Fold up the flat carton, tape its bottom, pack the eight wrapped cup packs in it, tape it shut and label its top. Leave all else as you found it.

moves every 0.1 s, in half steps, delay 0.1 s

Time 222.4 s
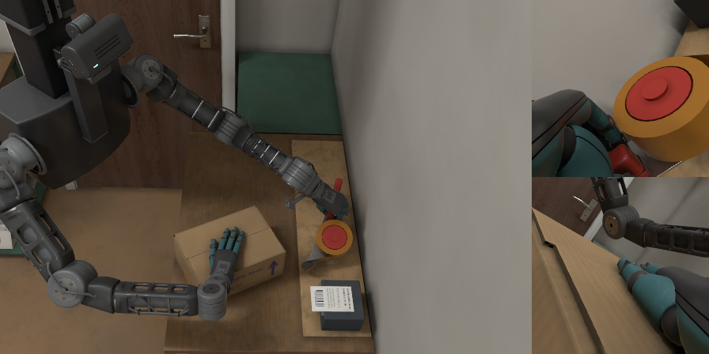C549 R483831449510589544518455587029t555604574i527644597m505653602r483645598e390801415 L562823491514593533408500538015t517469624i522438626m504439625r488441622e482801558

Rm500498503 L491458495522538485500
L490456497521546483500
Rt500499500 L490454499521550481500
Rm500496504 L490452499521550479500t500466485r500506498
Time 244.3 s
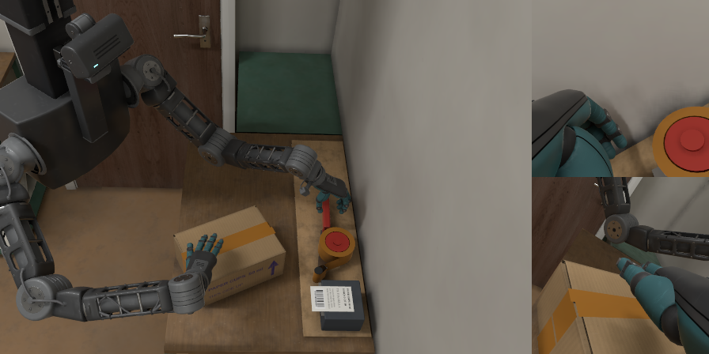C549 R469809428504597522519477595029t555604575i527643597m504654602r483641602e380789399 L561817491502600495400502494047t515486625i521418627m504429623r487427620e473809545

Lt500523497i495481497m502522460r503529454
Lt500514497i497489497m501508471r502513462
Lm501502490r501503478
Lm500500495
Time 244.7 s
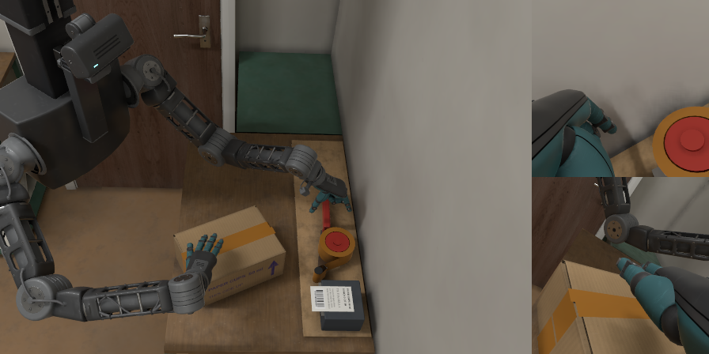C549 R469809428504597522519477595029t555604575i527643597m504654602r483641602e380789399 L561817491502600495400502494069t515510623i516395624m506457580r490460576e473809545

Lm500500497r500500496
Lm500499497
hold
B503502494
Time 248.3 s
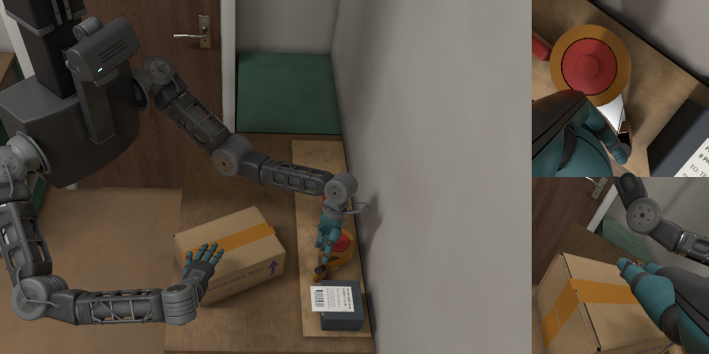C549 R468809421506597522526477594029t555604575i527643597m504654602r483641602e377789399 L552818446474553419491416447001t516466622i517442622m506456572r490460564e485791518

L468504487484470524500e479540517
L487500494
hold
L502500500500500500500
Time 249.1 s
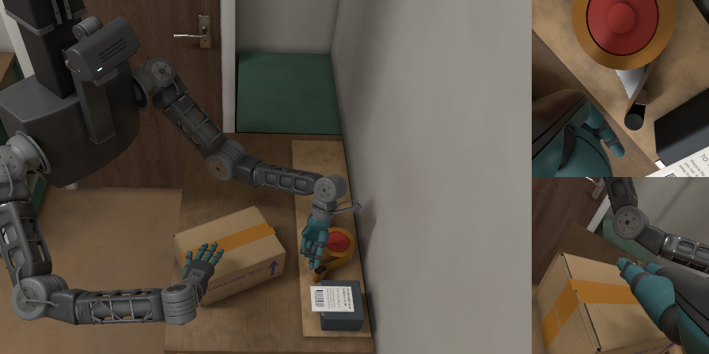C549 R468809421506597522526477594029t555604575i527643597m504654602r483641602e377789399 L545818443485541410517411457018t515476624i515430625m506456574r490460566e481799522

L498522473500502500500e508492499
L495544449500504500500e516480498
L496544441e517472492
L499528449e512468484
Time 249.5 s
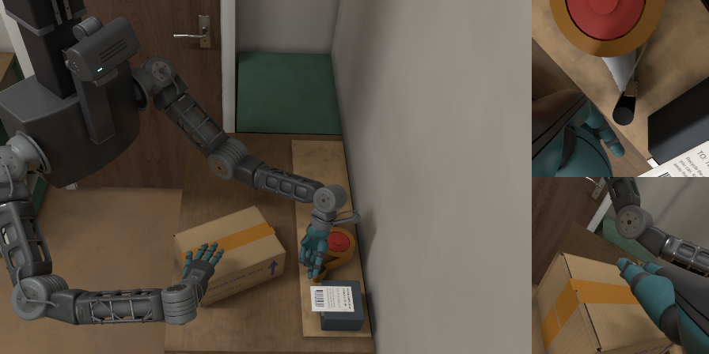C549 R468809421506597522526477594029t555604575i527643597m504654602r483641602e377789399 L545824437484541410517411457018t515476624i515430625m506456574r490460566e483797521

L500514458e507470477
L499508464
L499504478
hold
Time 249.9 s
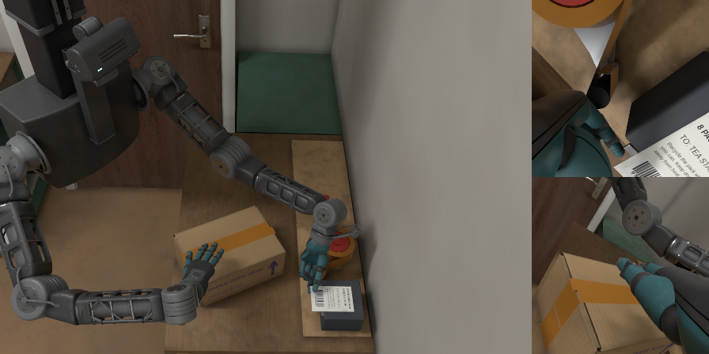C549 R468809421506597522526477594029t555604575i527643597m504654602r483641602e377789399 L545827428484541410517411457018t515476624i515430625m506456574r490460566e485791517

L500500500
Lt500496500i500504500
hold
Lt500496500i500504500
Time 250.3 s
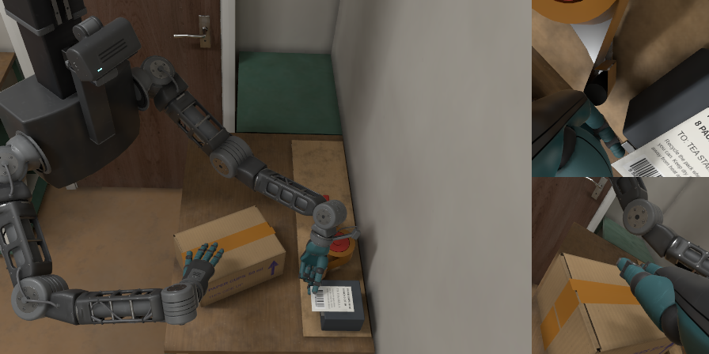C549 R468809421506597522526477594029t555604575i527643597m504654602r483641602e377789399 L544827428484541410517411457015t515475624i515432625m506456574r490460566e485790517

Lt500497500i500504500
Lt500497500i500504500
Lt500497500i500504500
Lt500497500i500504500
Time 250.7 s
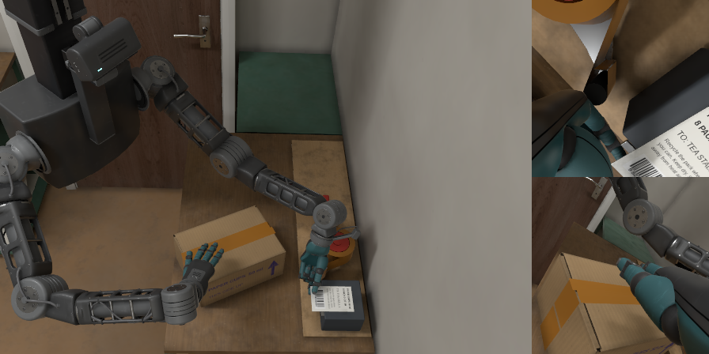C549 R468809421506597522526477594029t555604575i527643597m504654602r483641602e377789399 L544827428484541410517411457009t515471624i515436625m506456574r490460566e485790517

Lt500497500i500505500
Lt500497500i501505500
Lt500502500i501505500
Li501505500
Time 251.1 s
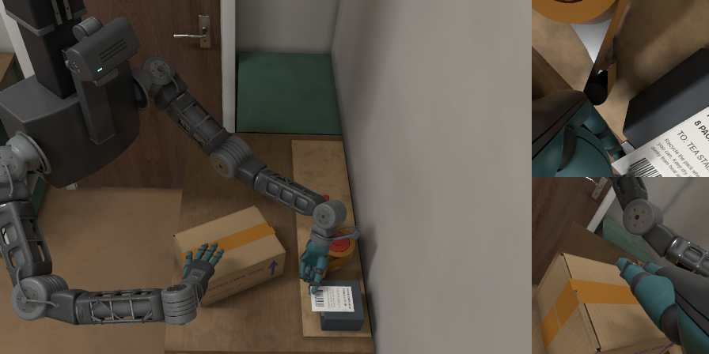C549 R468809421506597522526477594029t555604575i527643597m504654602r483641602e377789399 L544827428484541410517411457003t515467624i516442625m506456574r490460566e485790517

Li500505500
Li500505500
Lt500498500i500502499
Lt500492499i501506498m500500499r500500499
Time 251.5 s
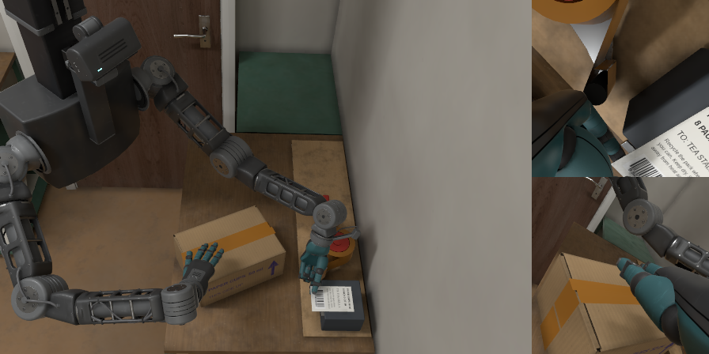C549 R468809421506597522526477594029t555604575i527643597m504654602r483641602e377789399 L544827428484541410517411457003t515470624i516447626m506456574r490460566e485790517

Lt500495500i500502499m500500501r500500501
Lt500496501m500500501
Lt500498500i500504499r500500501
Lt501493497i502509496m500500497r500500498
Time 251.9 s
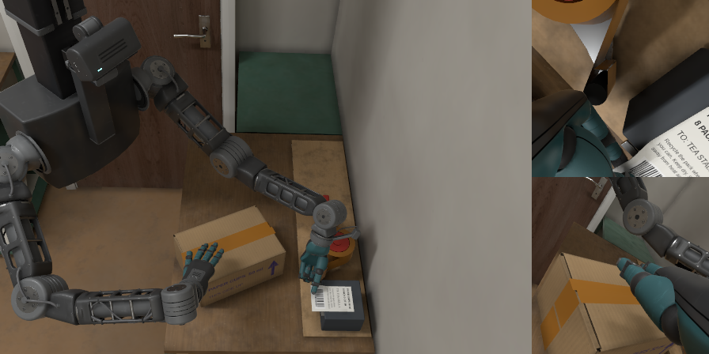C549 R468809421506597522526477594029t555604575i527643597m504654602r483641602e377789399 L545827428484541410517411457000t515466625i517452624m506456575r490460566e485790517

Lt502488495i503514493r500500497
Lm500500497r500500497
Lt501487496i502512495m500500497r500500497
Lm500500497r500500497
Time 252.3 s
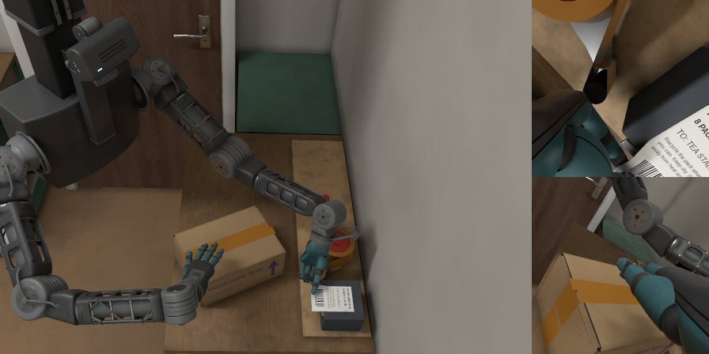C549 R468809421506597522526477594029t555604575i527643597m504654602r483641602e377789399 L544827428484541410517411457000t515465624i518455623m506456571r490460564e485790517

L502496502m500500497r500500497
L498478502t502490497i502509496m500500497r500500497
L497452506t501494498i501504498m500500497r500499497
L500420514i500503499m500500497e511494510
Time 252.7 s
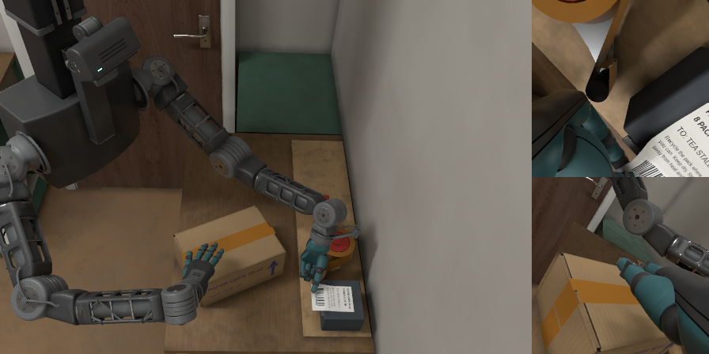C549 R468809421506597522526477594029t555604575i527643597m504654602r483641602e377789399 L544824428484541410516411457000t516466624i520456623m506456567r490460560e485790517

L503406519t500495499m500500497r500499498e523484520
L504430513m500499498r500499499e522484517
Lt501494499i500505498
hold
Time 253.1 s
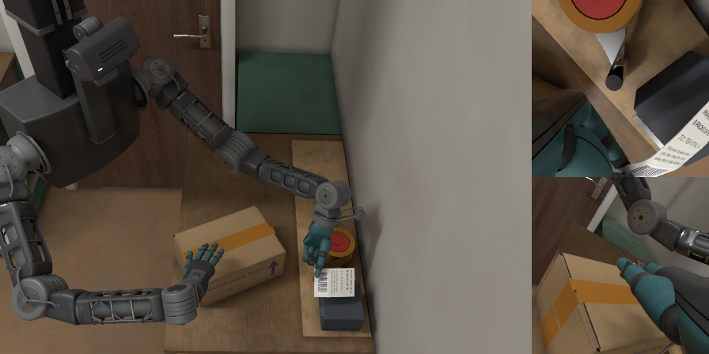C549 R468809421506597522526477594029t555604575i527643597m504654602r483641602e377789399 L545809431484541410516411457000t515466624i518455624m506456564r490458557e488788519

Lt501495498i500503498m500500501
hold
L502498500
Li501504499
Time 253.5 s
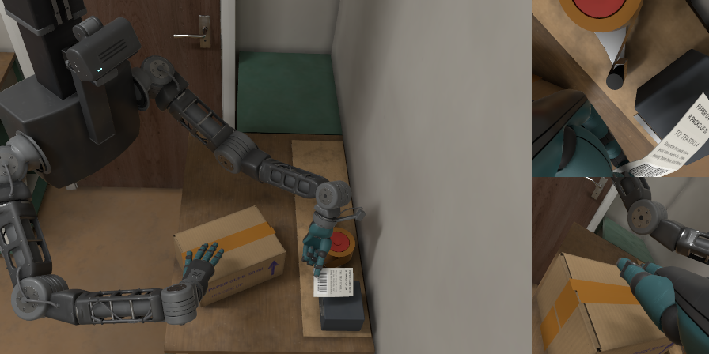C549 R468809421506597522526477594029t555604575i527643597m504654602r483641602e377789399 L545809431484541410517411457000t515466624i518454623m506456565r490458557e488788520

L502498500
hold
hold
hold
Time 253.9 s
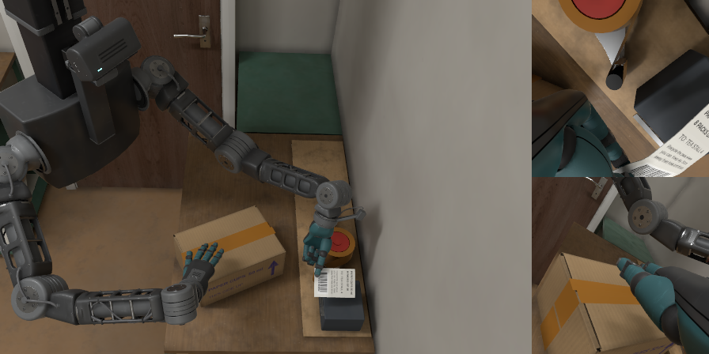C549 R468809421506597522526477594029t555604575i527643597m504654602r483641602e377789399 L545809431484541410517411457000t515466623i518455624m506456565r490458557e488788520

hold
R500496500 L500496500
R500486500e500486500 L500486500e500484500
R500470500e500470500 L500470500e500468500
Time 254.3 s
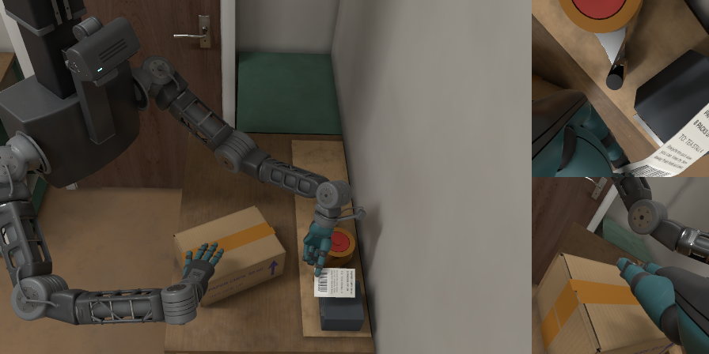C549 R468808421506597522526477594029t555604575i527643597m504654602r483641602e377789399 L545809431484541410517411457000t515466623i518455624m506456565r490458557e488787520

R500456500e500456500 L500456500e500454500
R500446500e500450498 L500448500e502450500
R500440500e502448498 L500442500e502448498
R500448500e502452498 L500446500e502450498
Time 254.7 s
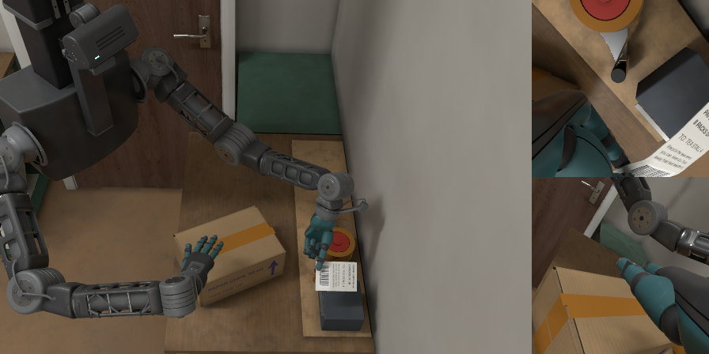C549 R468798421506597522526477594029t555604575i527643597m504654602r483641602e377781399 L545799431484541410517411457000t515466623i518455624m506456565r490458557e488780520

R500454500e502454500 L500452500t502495499e500452498
R500456500e500454500 L500456500e500452500
R500452500e500452500 L500454500e500452500
R500452500e500452500 L500452500e500452500
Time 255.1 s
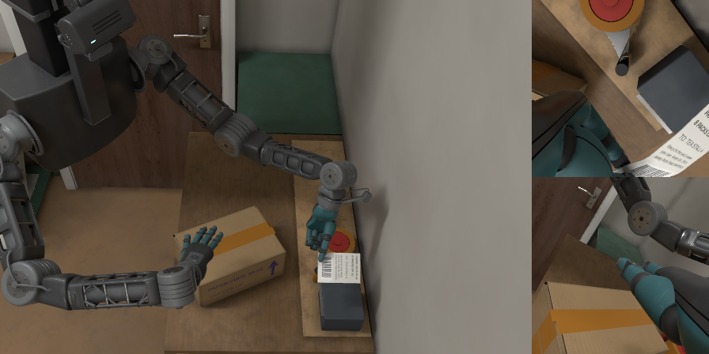C549 R468788421506597522526477594029t555604575i527643597m504654602r483641602e378771398 L545789431484541410517411457000t515466624i518455624m506456565r490458557e488770519

R500456500e500452500 L500454500e500454500
R500466500e498458500 L498466500e500458502
R500480500e498472502 L498480500e500472502
Le500488500
